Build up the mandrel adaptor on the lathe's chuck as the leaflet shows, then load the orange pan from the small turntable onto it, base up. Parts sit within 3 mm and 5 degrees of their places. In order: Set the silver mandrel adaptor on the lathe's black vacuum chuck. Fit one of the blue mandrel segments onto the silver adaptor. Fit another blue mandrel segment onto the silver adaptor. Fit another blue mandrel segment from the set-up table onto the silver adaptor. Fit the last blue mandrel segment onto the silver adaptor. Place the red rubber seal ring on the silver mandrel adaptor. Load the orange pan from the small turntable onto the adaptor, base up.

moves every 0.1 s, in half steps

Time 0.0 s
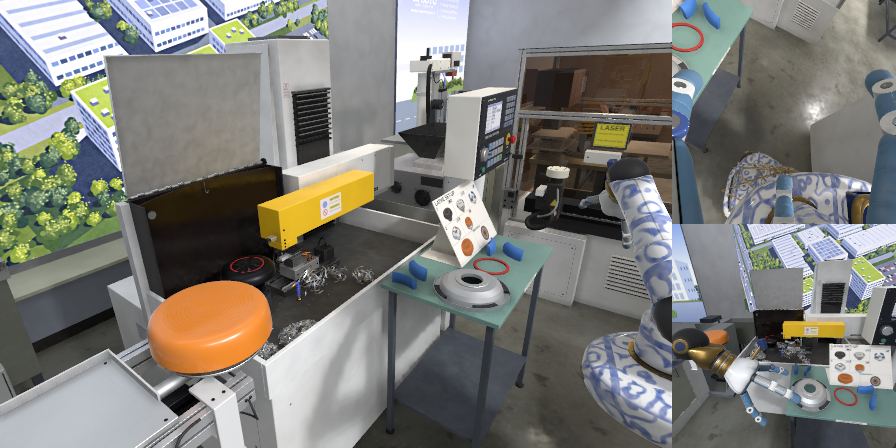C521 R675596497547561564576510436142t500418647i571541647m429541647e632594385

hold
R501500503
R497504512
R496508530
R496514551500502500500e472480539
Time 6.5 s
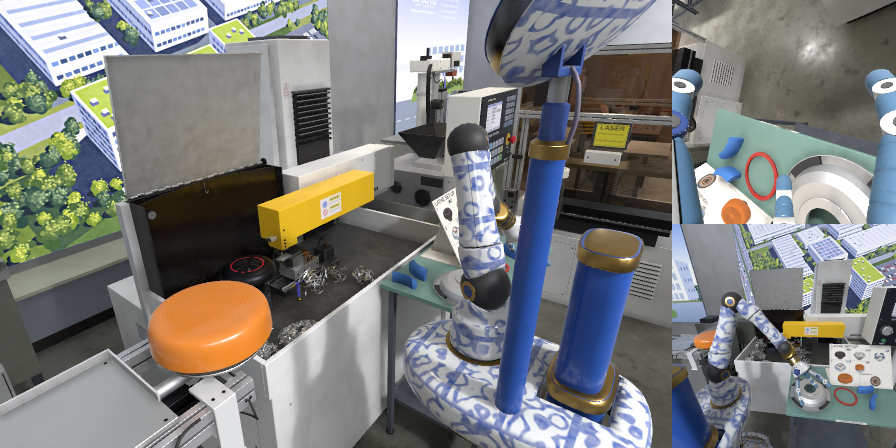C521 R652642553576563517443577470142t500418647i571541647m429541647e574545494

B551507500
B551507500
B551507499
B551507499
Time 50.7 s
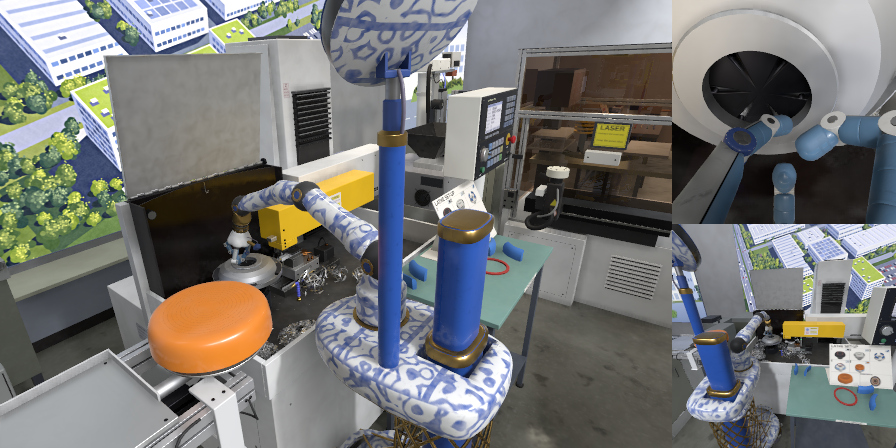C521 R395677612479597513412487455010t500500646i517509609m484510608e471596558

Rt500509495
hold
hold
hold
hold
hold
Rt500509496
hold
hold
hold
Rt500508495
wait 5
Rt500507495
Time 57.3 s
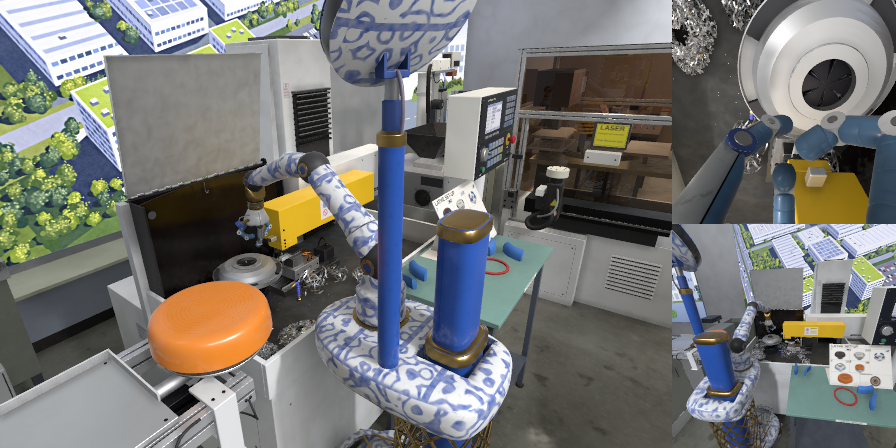C521 R419654602494600505459493591010t500500647i517509609m484510608e479570546

R519484491490578501500
R518488492491568499500
R512490495495548501500
R508494498497530501500
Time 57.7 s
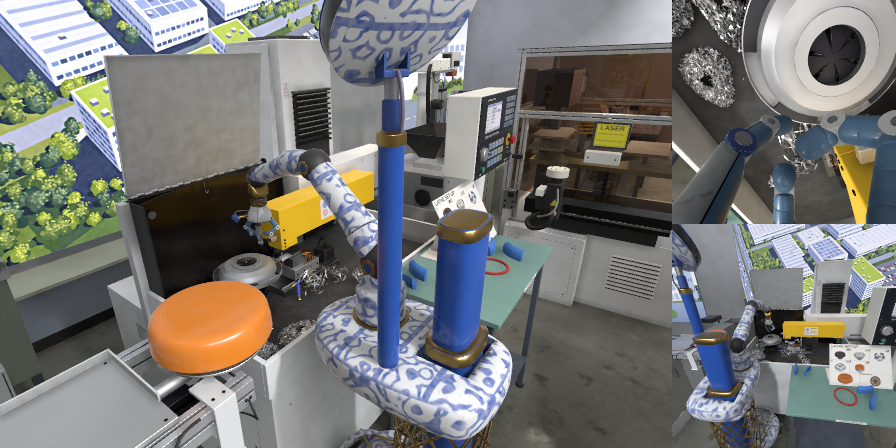C521 R422652600495600502502498600010t500500647i517509609m484510608e480567544

R505496499498514499500
R501500498
hold
R500500500500500500500
Rt500499500
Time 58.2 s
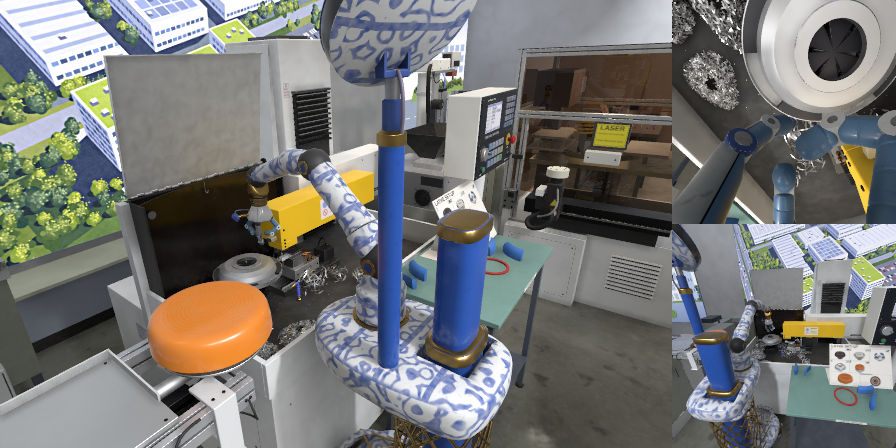C521 R423652600495600502506499600010t500500647i517509609m484510608e480567543

Rt500488504i503502511m497502511
Rt500461509i517510531m482510531
Rt500437504i540523537m460523537
Rt500441498i547528524m452527524
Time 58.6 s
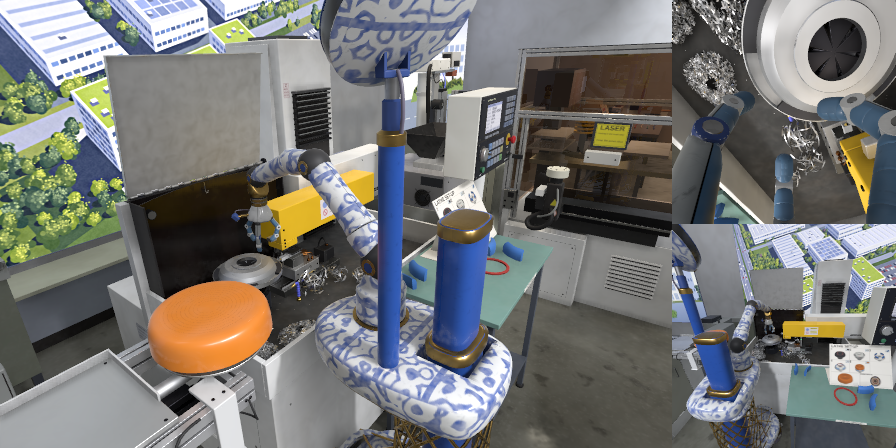C521 R423652600495600502506499600086t500449655i544525646m456526645e480567543

Rt500457491i533519507m467519507
Ri518510498m482510498
hold
Rm496502499
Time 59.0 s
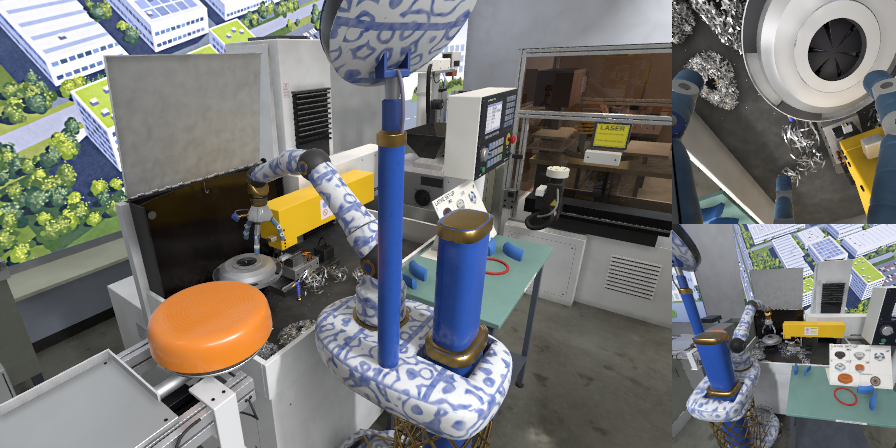C521 R423652600495600502506499600142t500418647i570540646m429541646e480567543

Rt500499500i501501500m499501500
Rt500513505i495498503m508496504
Rt500546511i474488509m520488509
Rt500575504i453477510m538477510
Rt500590483i455478506m546472505
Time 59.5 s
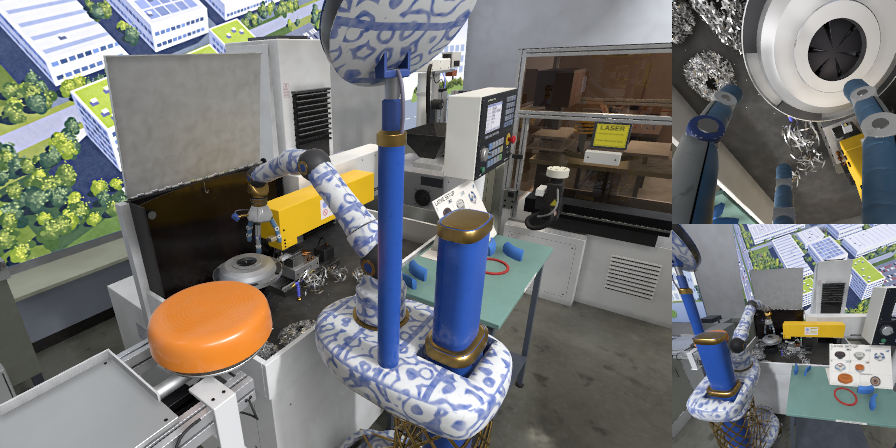C521 R423652600495600502506499600087t500463657i548530655m448530655e480567543

Rt500567475i464482500m533481502
Ri481490498m517490499
Ri494497499m508496499
Rt500501499i498498497m508495496
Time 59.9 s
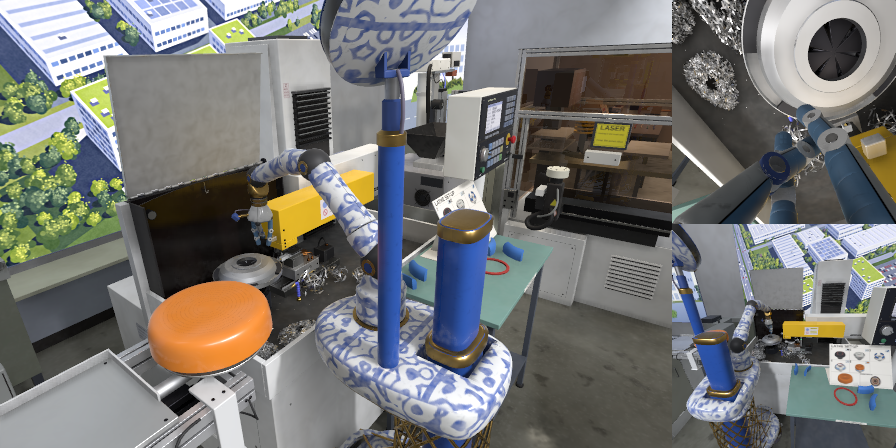C521 R423652600495600502506499600032t500530633i515513656m480511656e480567543

Rt500493504i497496486m509495485
Rt500479511i498495467m506497467
Rt500472514i502497459m496503460
Rt500480509i508502470m492505470
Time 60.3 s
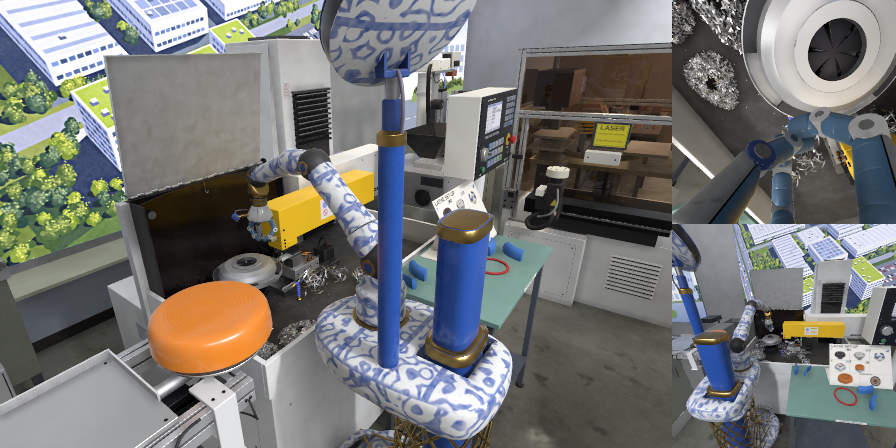C521 R423652600495600502506499600015t500519638i513506627m487504627e480567543

Rt500484508
Rt500493502i503503495m497503497
Ri501501498m498501498
hold
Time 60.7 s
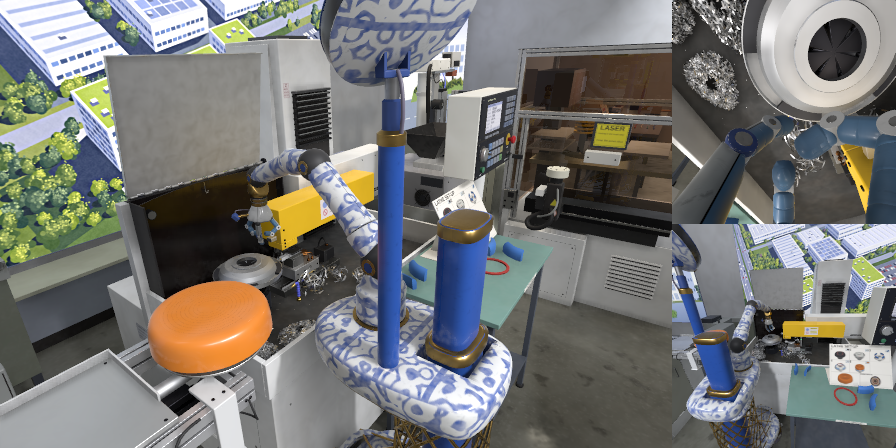C521 R423652600495600502506499600009t500501647i516509609m484509611e480567543

R497502501502494501500
R491506504502484501500
R484512507504472500500
R477518512509460501500
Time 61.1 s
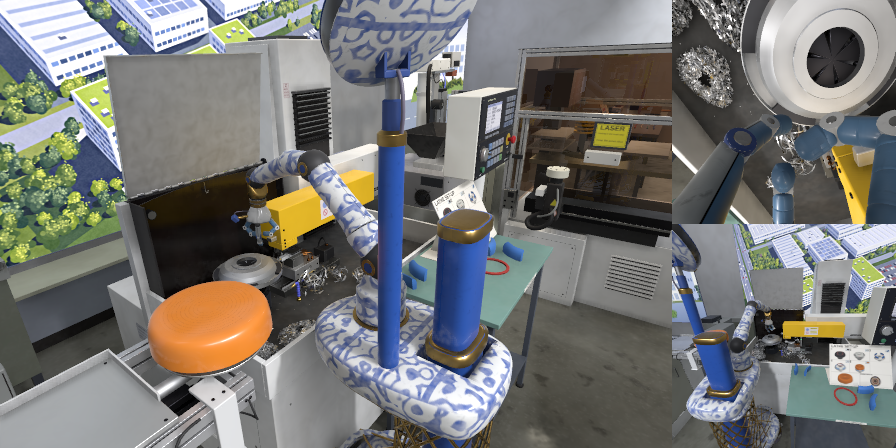C521 R421653601495600503495497600009t500500647i516509609m483509609e479569544

R471522513512448503500
R468526516512442503500
R467526517514438504500
R467526517514438504500
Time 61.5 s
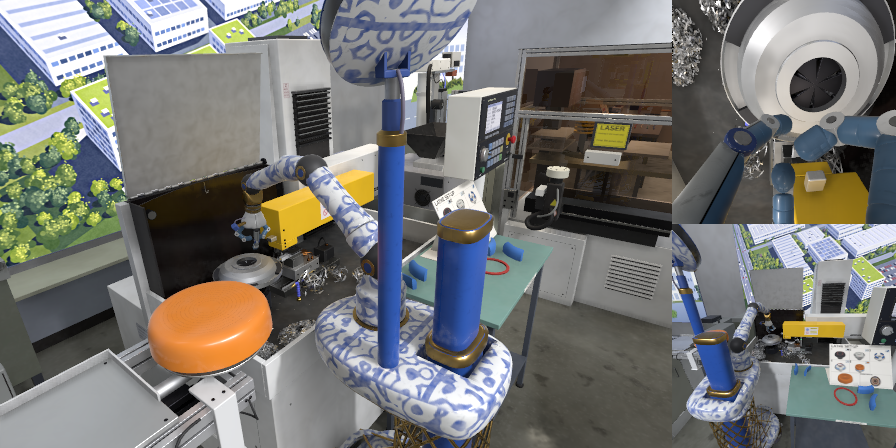C521 R414658604491599509455488589009t500500647i516509609m483509609e478573547

R465524516514438504500
R465526516512440503500
R467528517512440503500
R469526517512440503500
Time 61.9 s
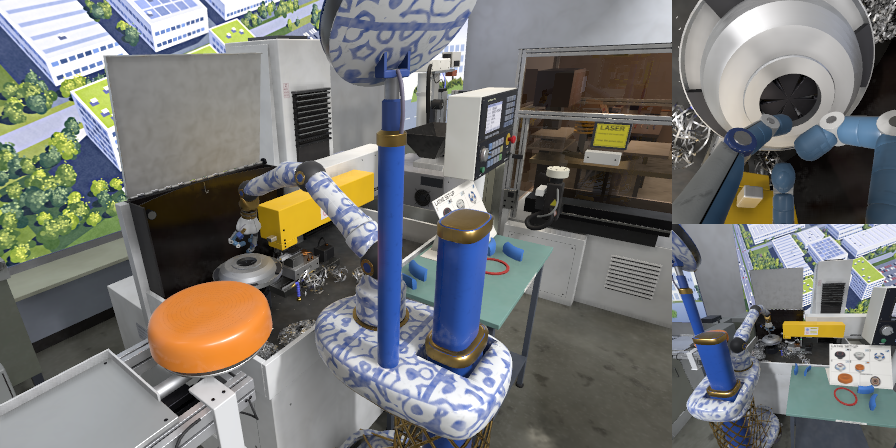C521 R406664608484598512421480558009t500500647i516509609m483509609e476579552

R471528513511448504500
R473530510510458503500
R479532508508472502500
R482534503503484502500
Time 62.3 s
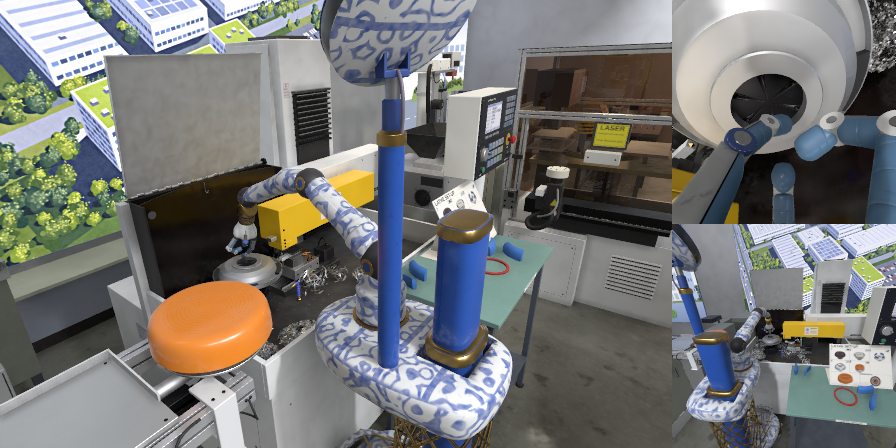C521 R401670611478597513408476529009t500500647i516509609m483509609e475585555

R486532501
R487528499499502502500
R485522498499508502500
R484514500499510502500
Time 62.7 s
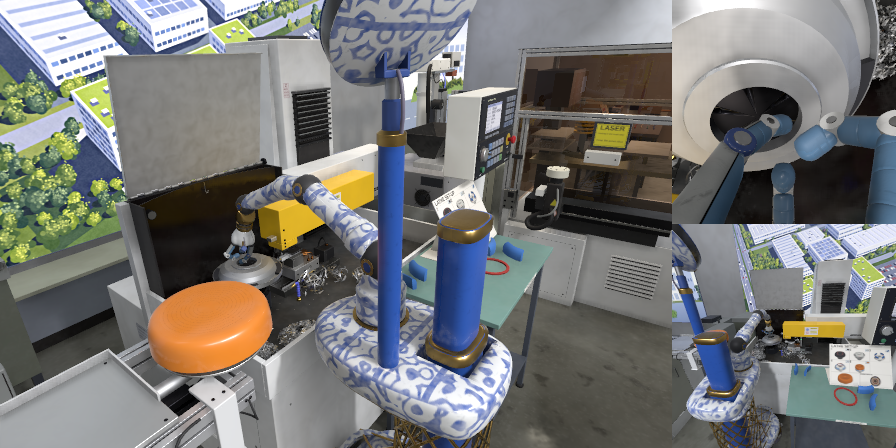C521 R397677611477597512408475529009t500500647i516509609m483509609e473590556

R486506501499510502500
R487502502499508502500
R490500501499506502500
R492498502499506502500
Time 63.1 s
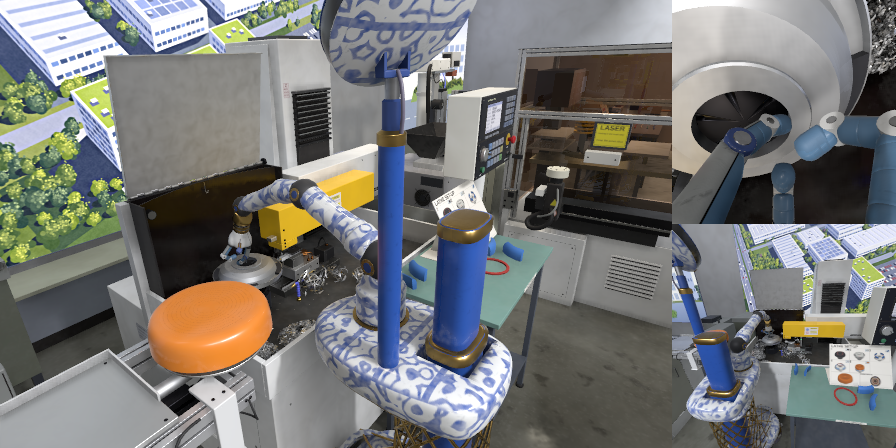C521 R395678611477597513410474535010t500499647i516509609m483509609e470593556

R494500506496518502500
R494500510494530506500t500502499
R493500512491534507500t500503498
R494502515491536507500t500505498
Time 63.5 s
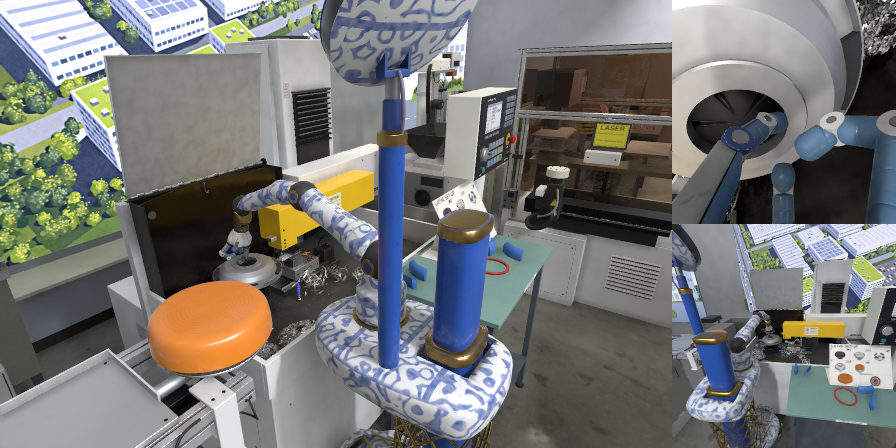C521 R394677612477596513418474552012t500496648i516509609m483509609e469595556

R495502516493538508500t500506497
R497502517493536508500t500507497
R500504516493536508500t500508496
R500504516493536508500t500509496
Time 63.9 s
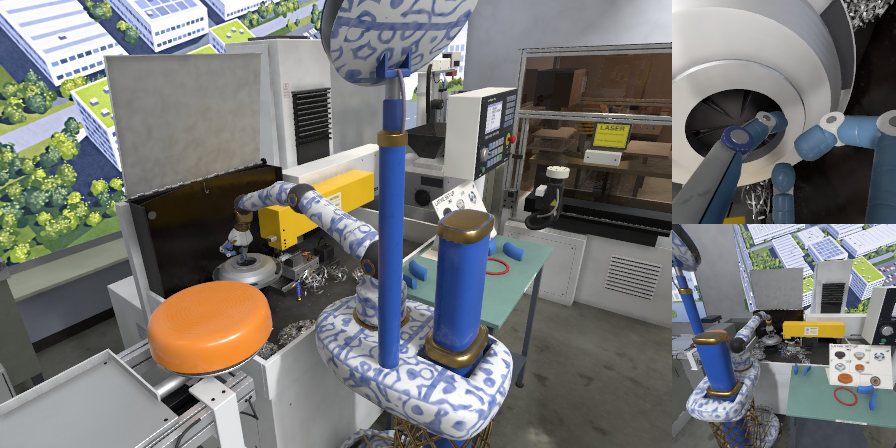C521 R394677615476596513436474573012t500496649i516509609m483509609e469597556

R503504515493538508500t500510495
R505504519493538508500t500511495
R505504519493536508500t500511494
R507504520491536507500t500512494
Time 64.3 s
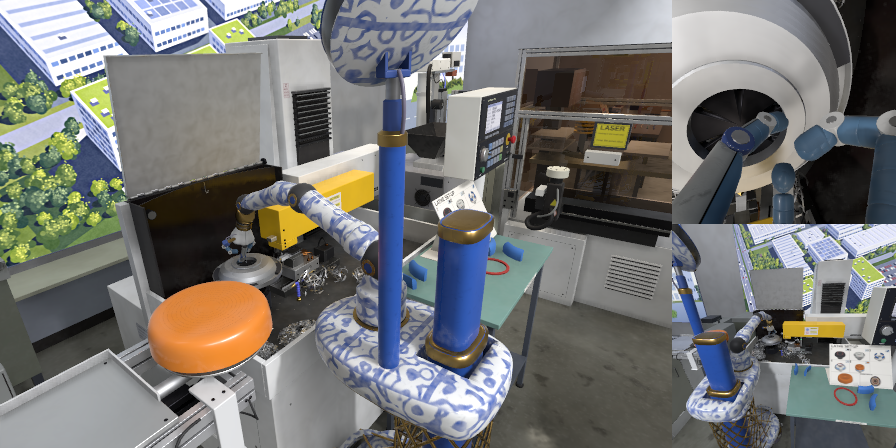C521 R395677617475596514459477588012t500496649i516509609m483509609e469596556

R508504518491538507500t500513493
R509504517493538508500t500513493
R510502515493538508500t500513493
R511502516493538508500t500513492
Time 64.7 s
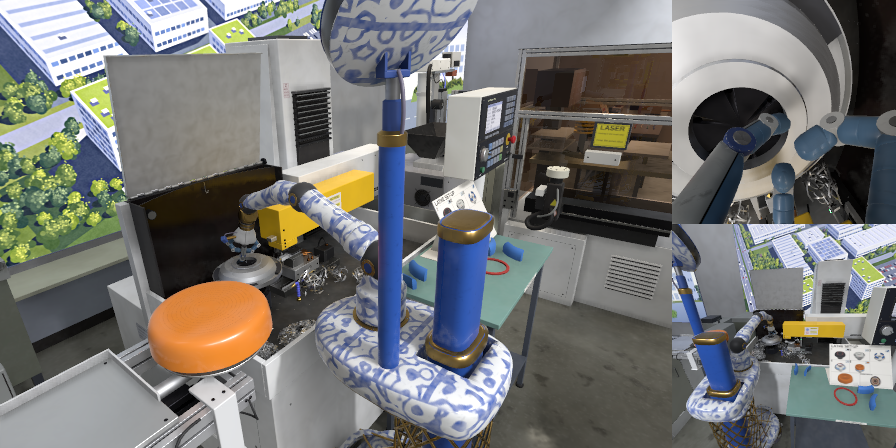C521 R397677619474596514485482597010t500498648i516509609m483509609e470595556

R512500519492538509500
R513502517493536508500t500513492
R514500515493536508500
R515500514493538508500t500513492
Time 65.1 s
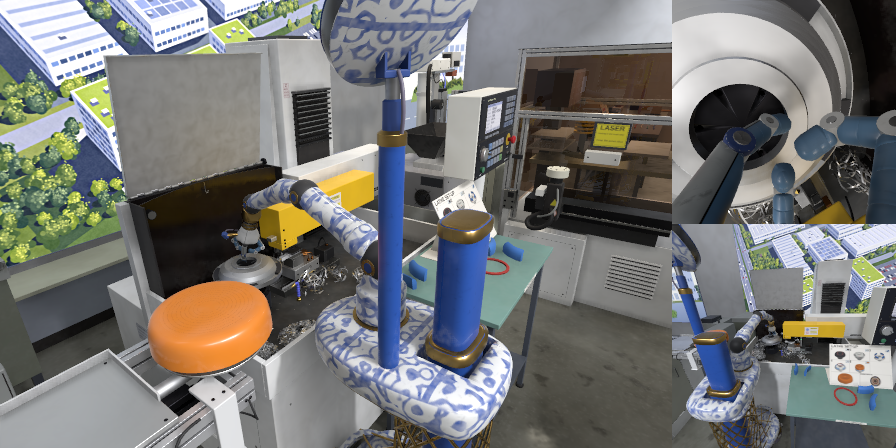C521 R400677620473595515512488599010t500499647i516509609m483509609e471593556

R517500515490538508500
R518500513490538508500t500513492
R518500513491536507500
R517500510493536508500
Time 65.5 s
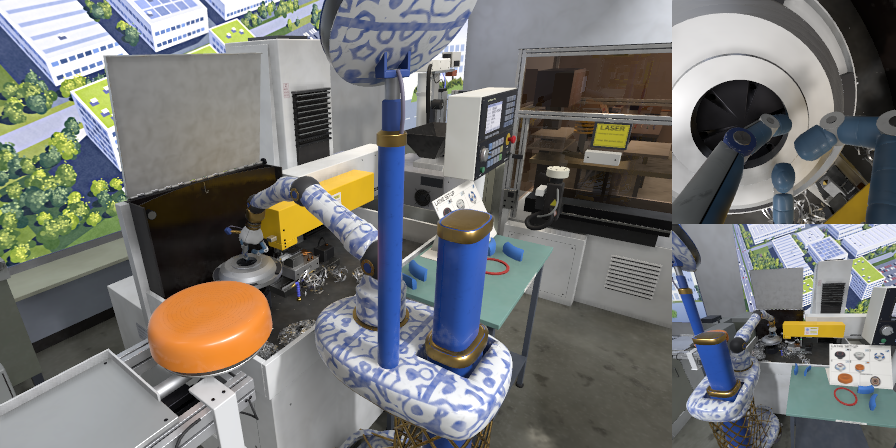C521 R402678621472595515538497592010t500499647i516509609m483509609e472591556

R518500508493538508500t500513492
R521500508491538507500
R521498508491538507500t500513492
R521498508491536507500
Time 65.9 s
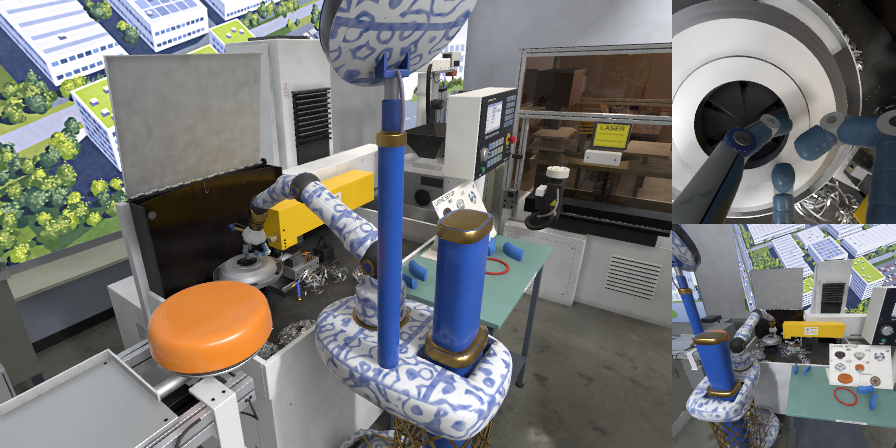C521 R405678621471594516561505579009t500500647i516509609m483509609e472587554

R520498505494528506500
R520500505495518504500
R519500504
R512500507500504500500
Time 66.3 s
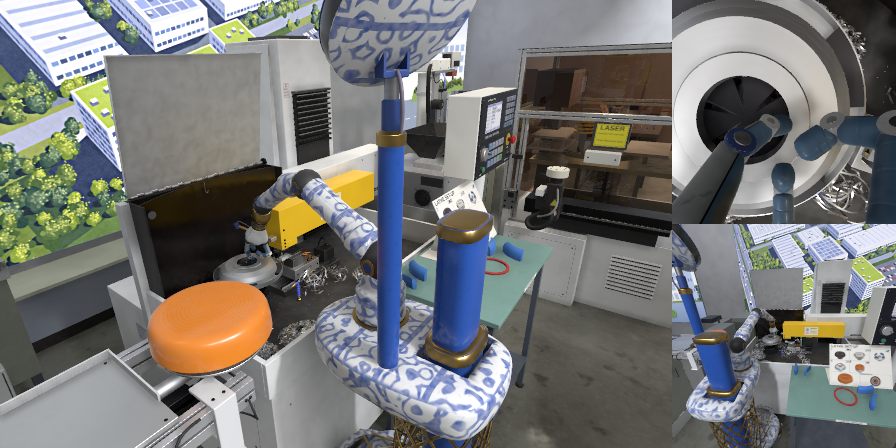C521 R407677620470594516571511570009t500500647i516509609m483509609e473584553

hold
hold
R509500505
R507500504
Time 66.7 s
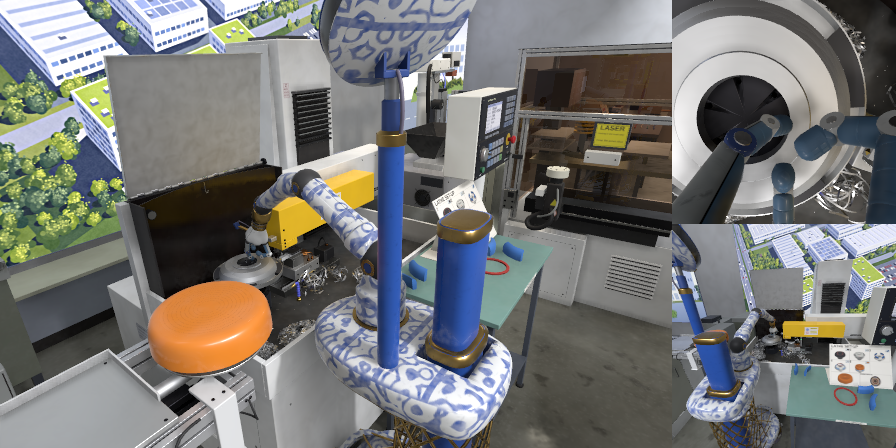C521 R407678620470594517571511569009t500500647i516509609m483509609e473584553

R503498499
R500496493
R496492486t500510493
R494484483
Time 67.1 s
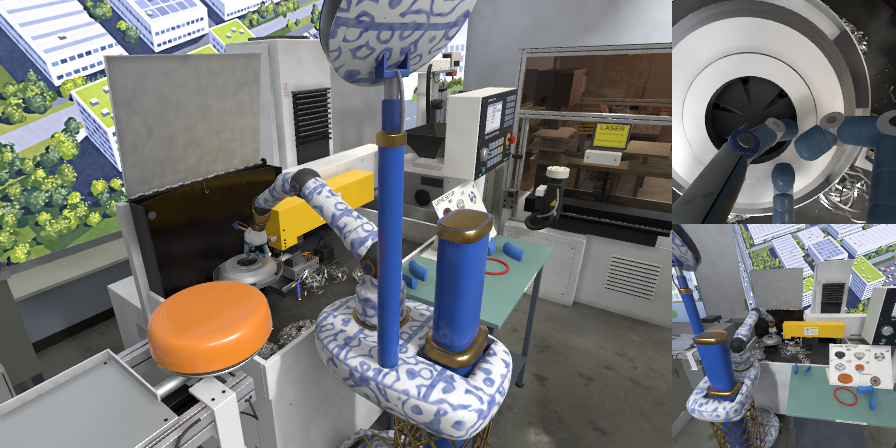C521 R406677618470594517572510569015t500508642i516509609m483509609e473583552

R495472481t500505496
R498462480500502500500t500492505e508472486
R506452478499506502500t500489507
R516448477500510504500t500490507
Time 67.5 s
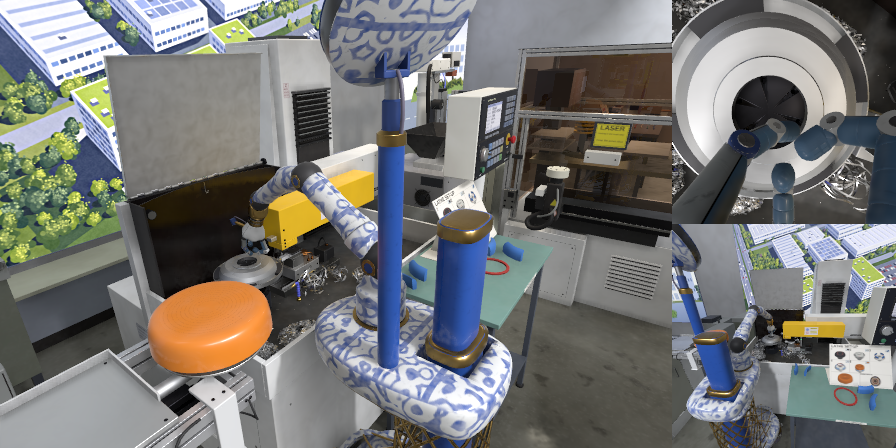C521 R406669614470594518573511568012t500505644i516509609m483509609e474577548

R521448473500512504500t500495503
R524454475499512502500
R520466482499510502500
R512478488499506502500
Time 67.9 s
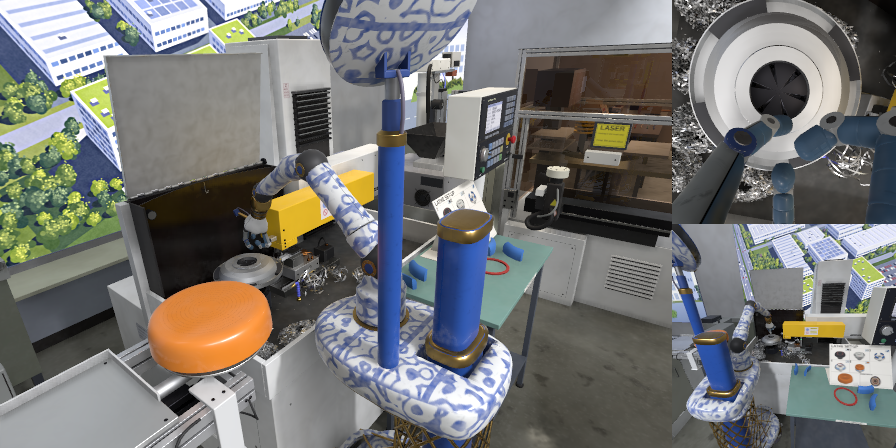C521 R411660609469593520578513561009t500500647i516509609m483509609e479567541

R506490494
hold
hold
hold
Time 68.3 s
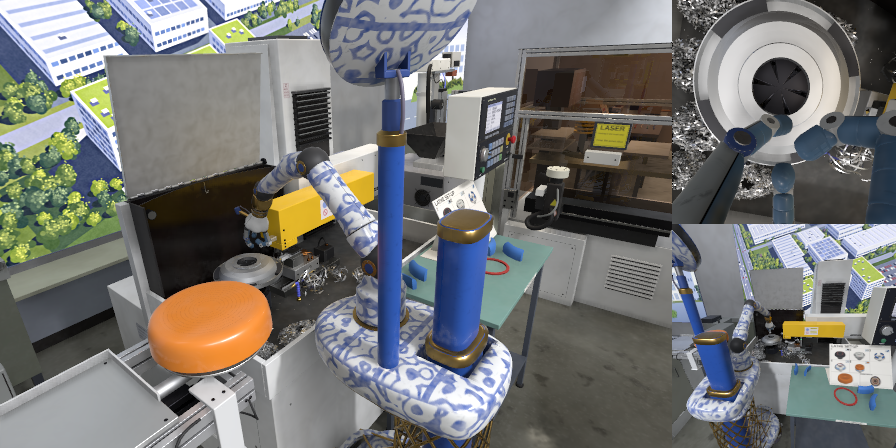C521 R411659608469593520578513561009t500500647i516509609m483509609e479565540

R500500500500502500500t500496502i501501504m500501504
Rt500476508i509505521m492505521
Rt500453508i529517536m471517536
Rt500437501i543525532m457525532
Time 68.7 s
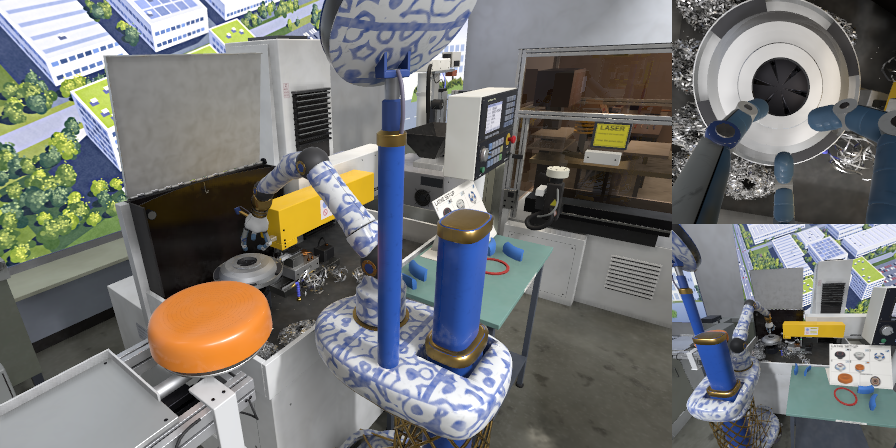C521 R411659608469593521579513560061t500464655i534520640m466520640e479565540

Rt500446494i544525515m456525515
Rt500465492
Rt500484494i513507498m488507498
hold
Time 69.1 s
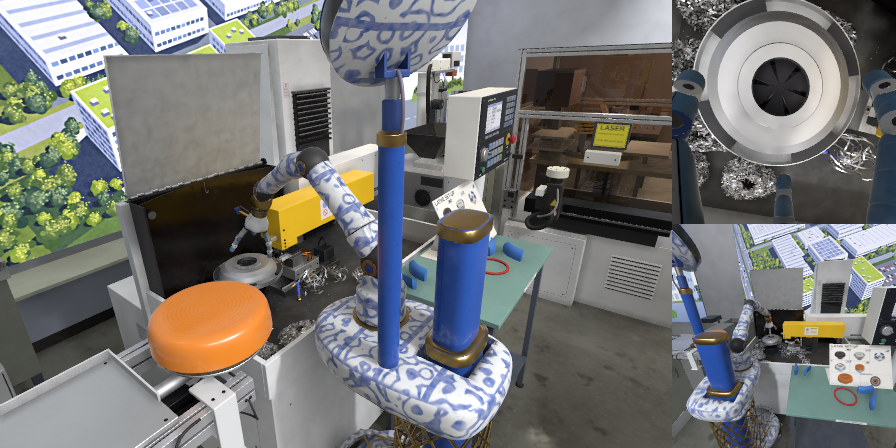C521 R411659608469593521579513560142t500419647i570540647m430540647e479565540

hold
R502500501
R510502506503500499500
R525506513506498497500e519494511
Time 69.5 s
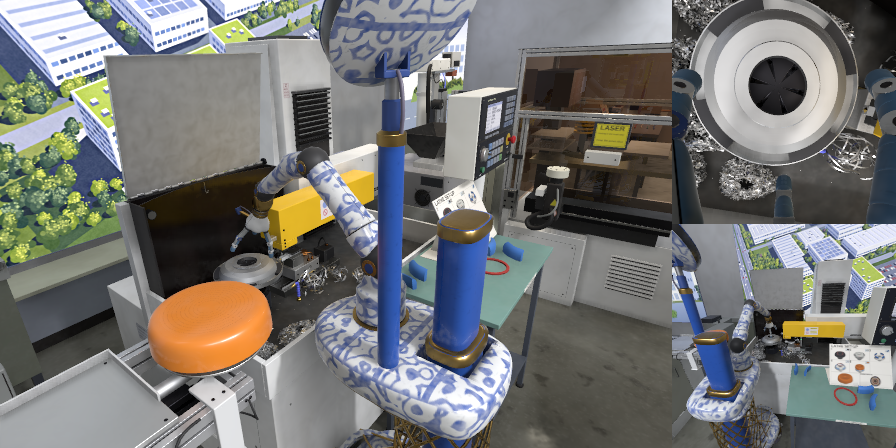C521 R413659609469593522579512560142t500418646i571540647m429541647e479565540

R543506518509496496500e537488520
R556506524514494496500e551482521
R562500525517492498500e561478519
R558492520522486502500e570474516
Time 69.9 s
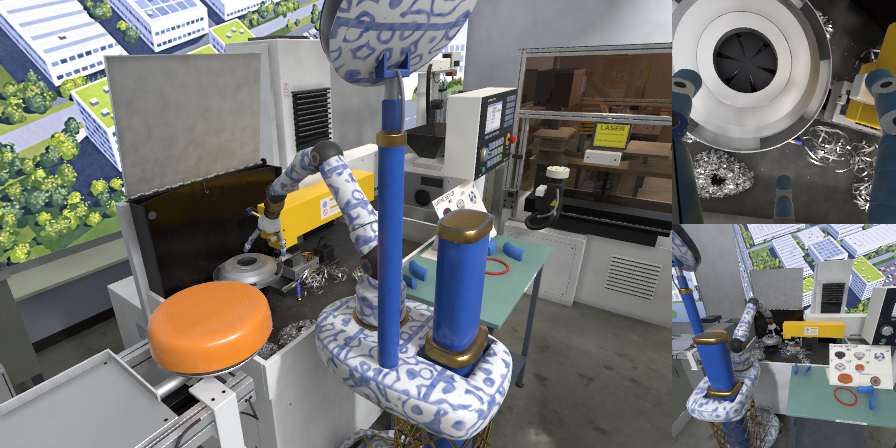C521 R425660614470590531576503565142t500418646i571540647m429541647e489562544

R549480511527478505500e580470510
R535468495530470508500e584470503
R520454477532462512500e587468494
R506446455533454515500e586468484
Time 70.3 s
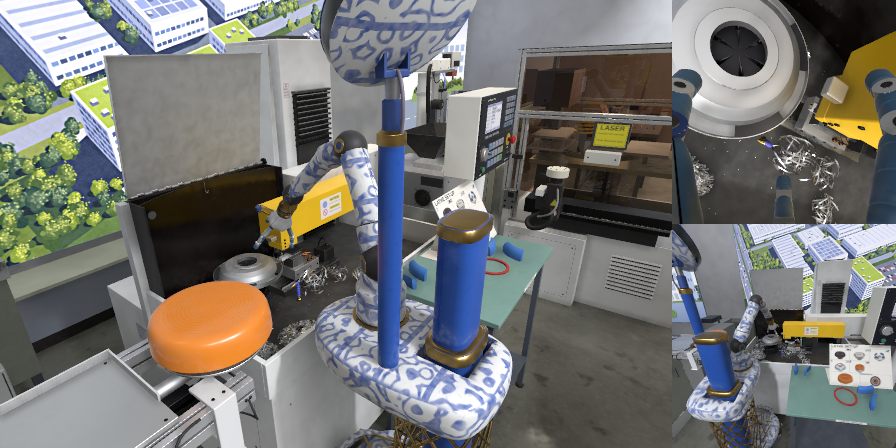C521 R431652612455579542559491580142t500418647i571540647m429541647e507555545

R493442429532446517500e582470474
R486444406528442516500e574474469
R486454390522442513500e564476466
R491470381517442510500e553480469
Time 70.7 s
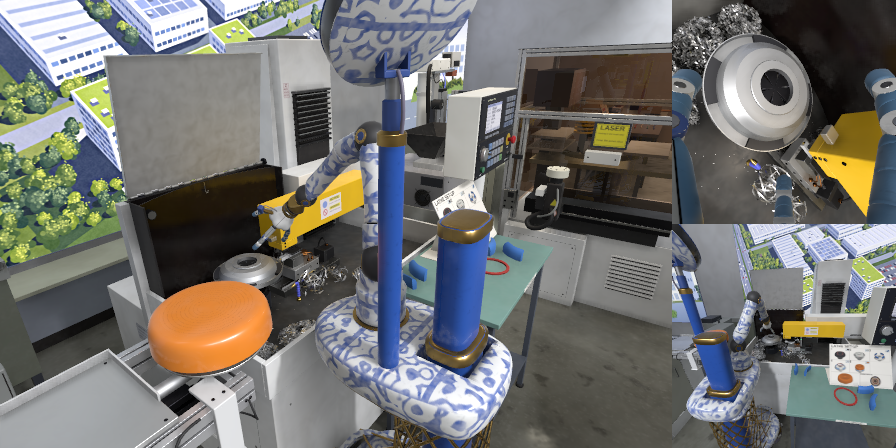C521 R428640591432565533523477594142t500418647i571540647m429541647e521548537

R498484378513446505500e545486471
R505496389508454502500e535490476
R508504407504462500500e525494482
R508506435503472499500e515496490
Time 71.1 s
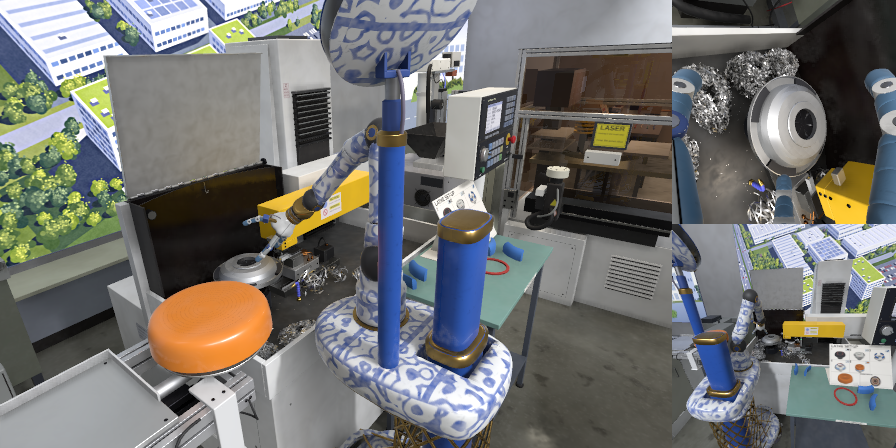C521 R429640569424563515494471595142t500418647i571540647m429541647e528545529

R505506468500484500500
R502504489
hold
hold
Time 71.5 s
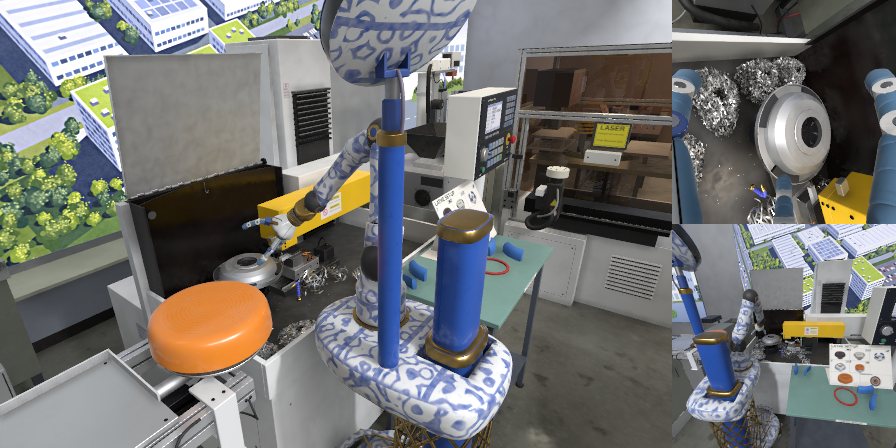C521 R430640566423563511490471595142t500418647i571540647m429541647e529545529

hold
B497500501
B490499501
B481497500
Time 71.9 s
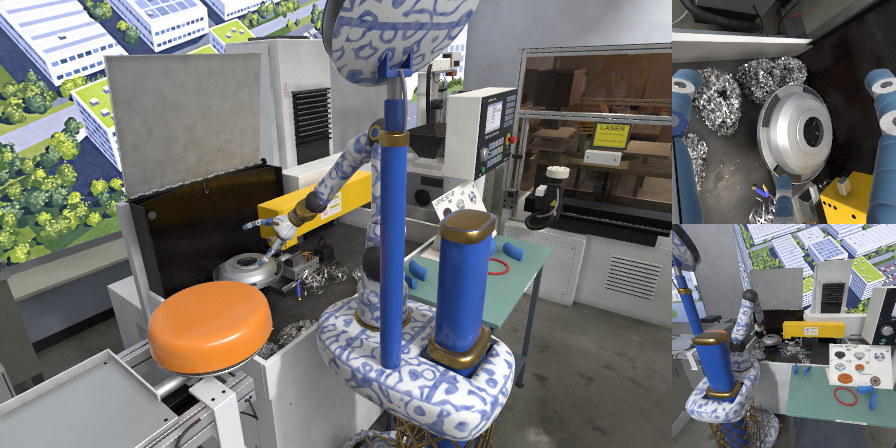C521 R431640564423563511489471595142t500418647i571540647m429541647e530545528

B472496500
B463495500
B455494500
B448493500
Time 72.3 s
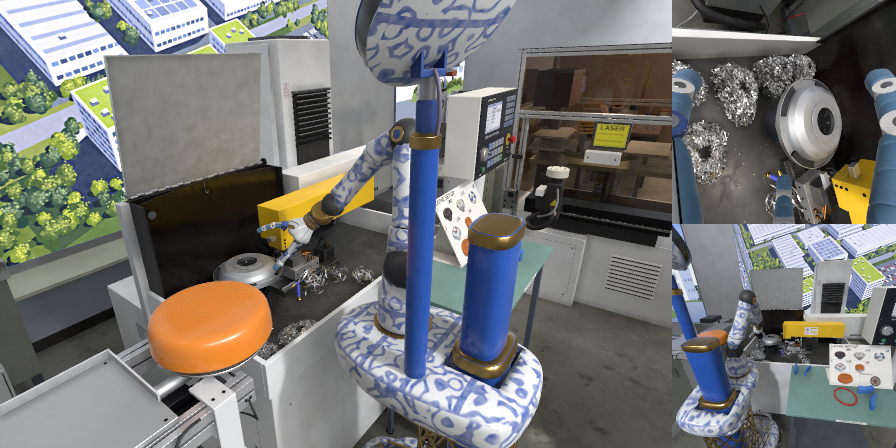C521 R446640556423563511489471595142t500418647i571540647m429541647e543545520

B442493501
B437492501
B433491500
B430491500
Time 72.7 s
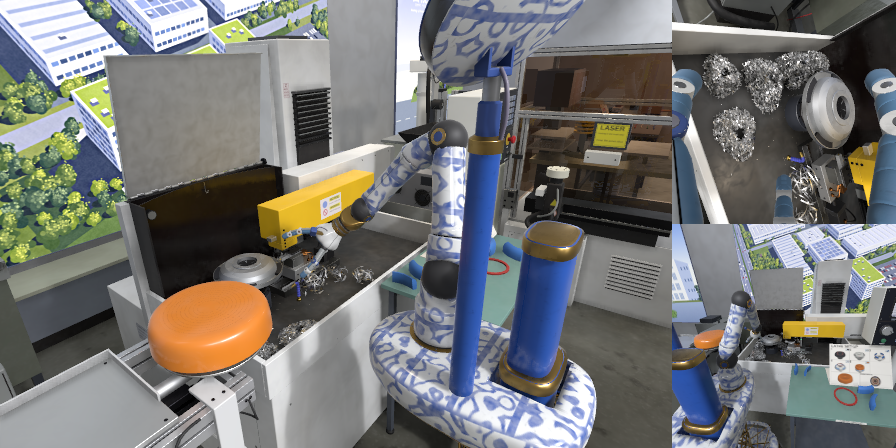C521 R469640541423563511489471595142t500418647i571540647m429541647e566545506

B429491501
B430491501
B431491500
B434492500
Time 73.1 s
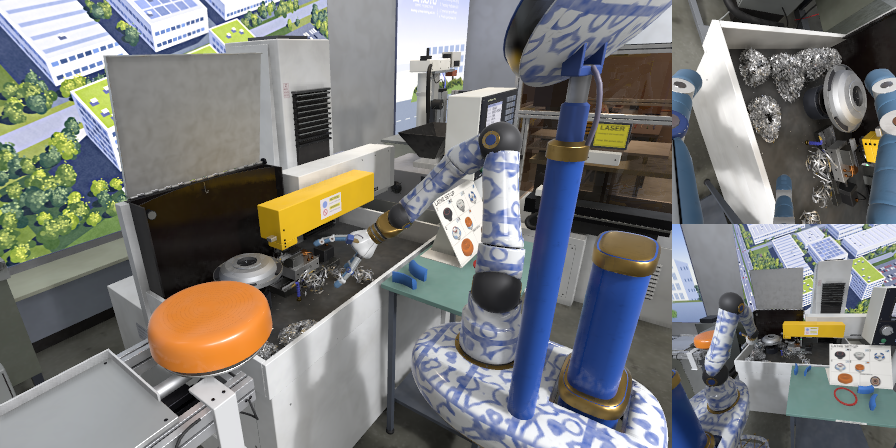C521 R495640525423563510489471595142t500418647i571540647m429541647e591545491

B438492501
B444492501
B449493500
B458495500
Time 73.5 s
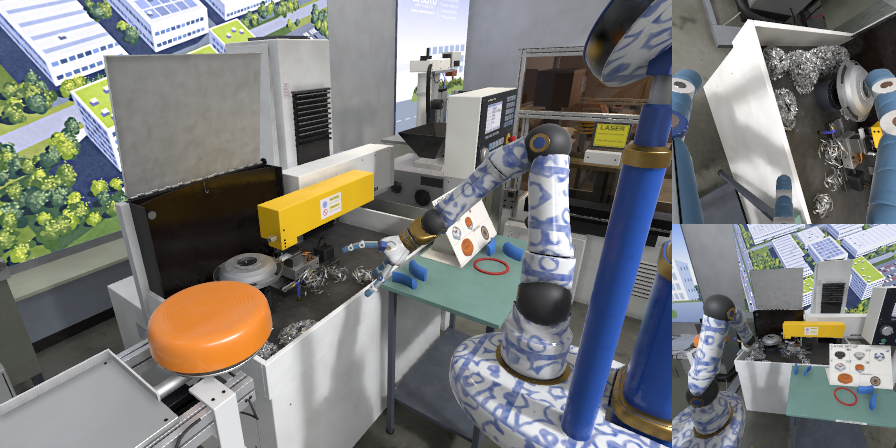C521 R515640513423563510489471595142t500418647i571540647m429541647e612545478

B464496500
B474496500
B483497500
B492499500
